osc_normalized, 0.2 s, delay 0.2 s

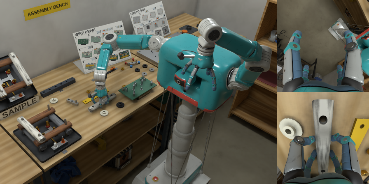R 378 -416 18, -1 -1 -100, -69 -73 1, 48, tips 0 -30 122, 32 0 122, 0 32 122, -30 0 122. L 433 237 576, 0 0 -100, 0 -100 0, 126, tips 0 73 123, 73 0 123, 0 -73 123, -73 0 123. Base. Camera 1315 674 1240, -60 -51 -62, -68 73 6

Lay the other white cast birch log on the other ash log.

[0.009, -0.001, 0.199, 0.000, 0.001, 0.020, 0.48, 0.000, 0.000, 0.000, 0.000, 0.000, 0.000, 0.000, 0.000, 0.000, 0.000, 0.000, 0.000, 0.000, 0.000, 0.000, 0.000, 0.000, 0.000, -1.00, 0.000, 0.000, 0.000, 0.000, 0.000, 0.000, 0.000, 0.000, 0.000, 0.000, 0.000, 0.000, 0.000, 0.000, 0.000]
